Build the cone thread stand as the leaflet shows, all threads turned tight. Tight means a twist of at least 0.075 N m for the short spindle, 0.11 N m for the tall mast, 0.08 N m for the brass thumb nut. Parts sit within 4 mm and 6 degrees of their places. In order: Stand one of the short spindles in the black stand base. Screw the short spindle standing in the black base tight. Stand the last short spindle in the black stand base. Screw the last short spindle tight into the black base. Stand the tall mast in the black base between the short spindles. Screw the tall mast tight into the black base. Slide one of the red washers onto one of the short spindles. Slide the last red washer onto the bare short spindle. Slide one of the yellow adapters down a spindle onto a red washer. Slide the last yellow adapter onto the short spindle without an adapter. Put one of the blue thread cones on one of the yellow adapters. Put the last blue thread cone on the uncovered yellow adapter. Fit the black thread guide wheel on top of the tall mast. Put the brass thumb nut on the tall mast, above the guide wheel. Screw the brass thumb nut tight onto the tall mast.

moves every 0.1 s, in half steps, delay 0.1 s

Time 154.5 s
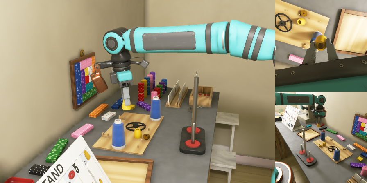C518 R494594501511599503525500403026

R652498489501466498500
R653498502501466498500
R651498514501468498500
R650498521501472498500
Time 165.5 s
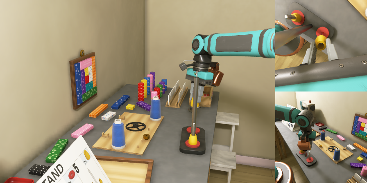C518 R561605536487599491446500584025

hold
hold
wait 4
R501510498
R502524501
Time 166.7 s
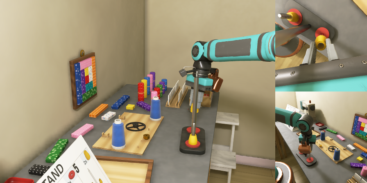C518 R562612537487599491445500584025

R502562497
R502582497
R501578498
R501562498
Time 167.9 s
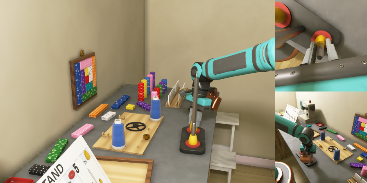C518 R562632537487599491445500584025

R501498498500500500540
R501498498500500500533
hold
R499494497
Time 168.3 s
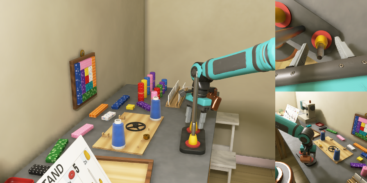C518 R562632537487599491445500584068

R499474497
R501448498
R501410498
R498384506
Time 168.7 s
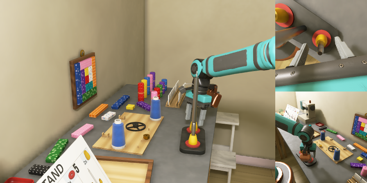C518 R562627537487599491445500584068

R488382540500498500500
R476398580500496500500
R459426614501494498500
R442446630501490498500
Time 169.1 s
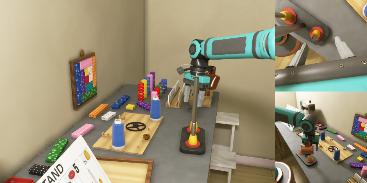C518 R559608545487599492444500583068

R422460626501490498500
R404468616501488498500
R385476594502490497500
R374484575504490498500
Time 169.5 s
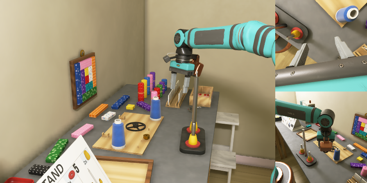C518 R545601566490599491439501579068

R378500552503492500500
R396514537
R433528522
R465532510
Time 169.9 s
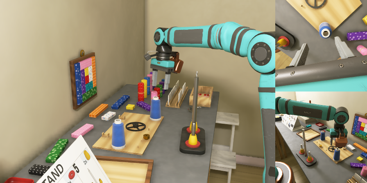C518 R526602576491599492436500577068

R490522502
hold
R500502497
hold
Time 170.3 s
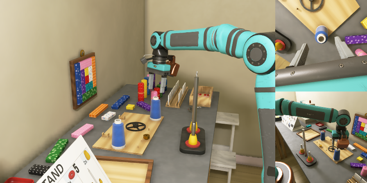C518 R523606577491599492436500577068

hold
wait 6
R499518494
R499542494
R499566494501498498500
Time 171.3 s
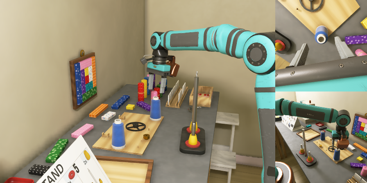C518 R523606577490599492436500577068

R500574497
R500568497
R500552497
R501528498
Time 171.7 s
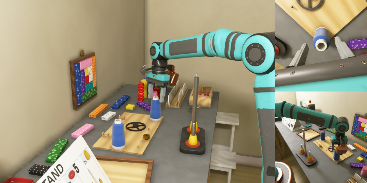C518 R523619577491599492435500576068

hold
R501500498500500500500
hold
hold
R500496497500500500493
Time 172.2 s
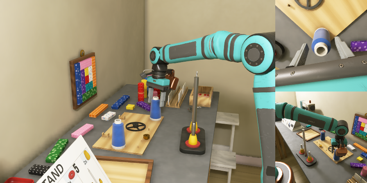C518 R523623577491599492435500576068

hold
R500496497500500500493
R500498497500500500493
R500498497500500500493
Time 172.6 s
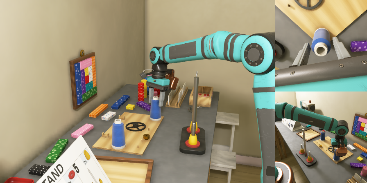C518 R523623577491599492435500576058

R501498496500500500493
R503496497500500500493
R501496498500500500493
hold
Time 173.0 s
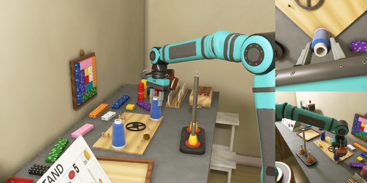C518 R523623576491599492435501576045

hold
R500486497502500501493
R501466496502500501504
R508440488
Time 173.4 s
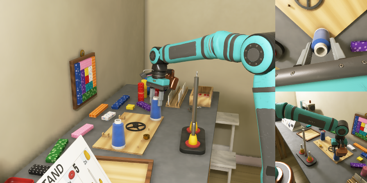C518 R523623577491599492435501576045

R522418474
R542406454500502500500
R564404434
R578412417500504500500
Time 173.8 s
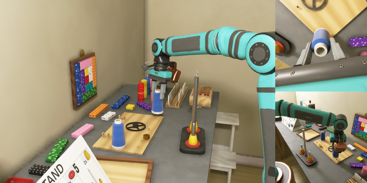C518 R526611573491599492435500576045

R586422410500504500500
R589430405498506499500
R591434404
R590438403498504499500
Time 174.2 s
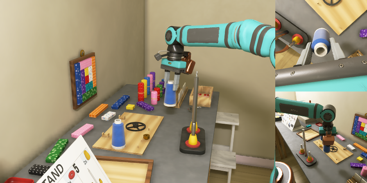C518 R540597559490599493437500578045

R591444404500504500500
R582462411
R569488427
R546510449
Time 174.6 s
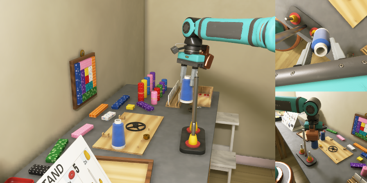C518 R556588542490599493439500580045

R525526474
R511526488
hold
hold
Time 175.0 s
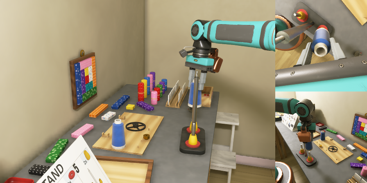C518 R561591536490599493440500580045

hold
hold
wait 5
R500510500
R502526501
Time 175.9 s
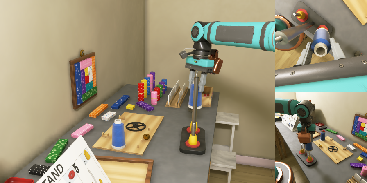C518 R562592536490599493440500580045

R502550501
R500566500
R501584498
R501592498
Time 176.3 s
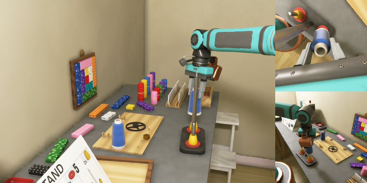C518 R561601537490599492439500580045

R501582498
R501564498
R501540498
R502526497
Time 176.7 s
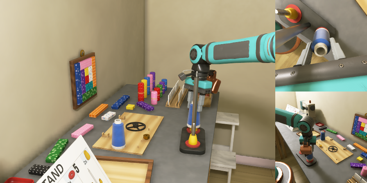C518 R562615537490599492439500580045

R501516498
R500510497
R500506497
hold
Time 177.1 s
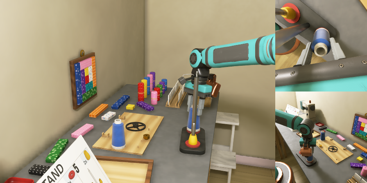C518 R561618537490599493440500580045

hold
hold
R501498498500502500523
hold
hold
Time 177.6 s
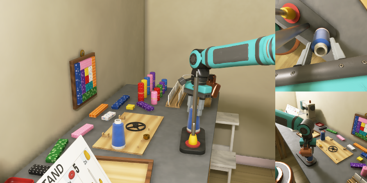C518 R561619537490599493440500580046

hold
R501494498
R501476498
R500452500500498500500
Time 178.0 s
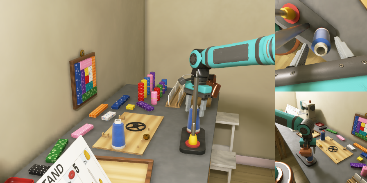C518 R561618537490599493440500580068

R490422507501494498500
R474404518503484500500
R445412539504456498500
R421434554507426498500
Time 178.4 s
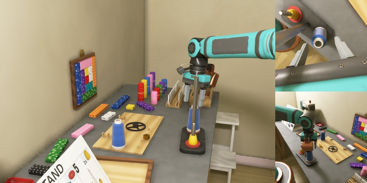C518 R559605539491599493436500577068

R405458557506402497500
R400472543506390498500
R402478520503386498500
R402482496503384497500
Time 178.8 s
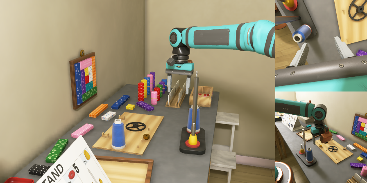C518 R543598548497600493404499529068

R404486471500386498500
R410490451498386498500
R419494434496386497500
R422494424495386496500
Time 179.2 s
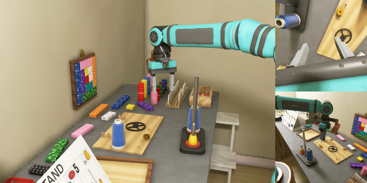C518 R526596543504600493408501461068

R416496410493396496500
R407498402492412497500
R398502398494442500500
R390506399496470501500
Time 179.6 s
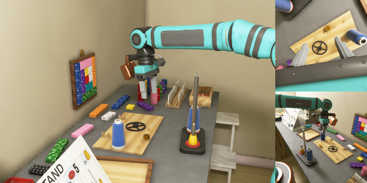C518 R511596528511599495447501415068

R382510409
R381516421498498501500
R392526439
R412536455
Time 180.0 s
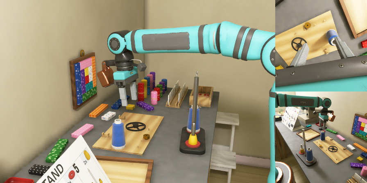C518 R491598513512599495455501411068

R444540474
R474538489
R494524496
hold
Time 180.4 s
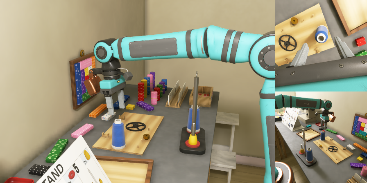C518 R481605509512599495454500411068

hold
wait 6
R504498500
hold
hold
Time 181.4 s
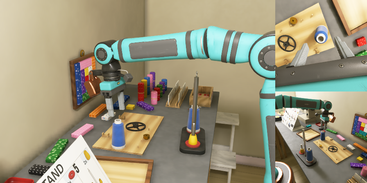C518 R481606509511599494454500411068

hold
R503520501
R504542500
R504566500
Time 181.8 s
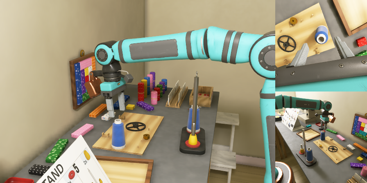C518 R482608509511599494454500411068

R502576499
R502568499
R502552499
R502528499
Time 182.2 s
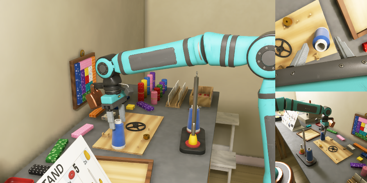C518 R482620509511599494454500411068

hold
R502502499
hold
hold
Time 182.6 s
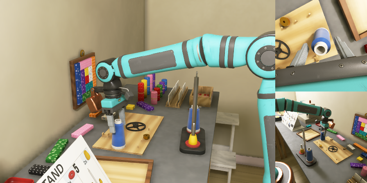C518 R482623509511599494454500411068

R502498499500500500493
hold
R502498499500500500493
hold
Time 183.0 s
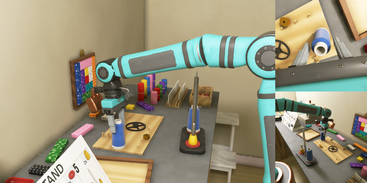C518 R482623509511599494454500411061

R503496501500500500493
hold
R502498499500500500493
R502498499
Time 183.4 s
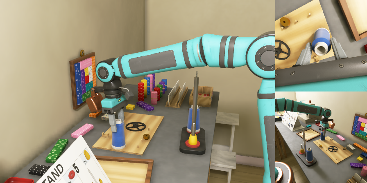C518 R482623509511599494454500411046

R502494499
R502478499
R506454499501498502493
R529428499501494502504
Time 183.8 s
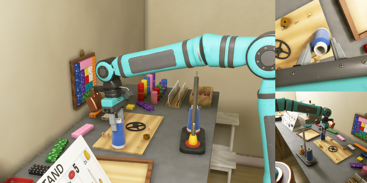C518 R482622509511599494454500411046

R557412498501486502500
R589410495499468503500
R615418494499450503500
R630430494501436502500
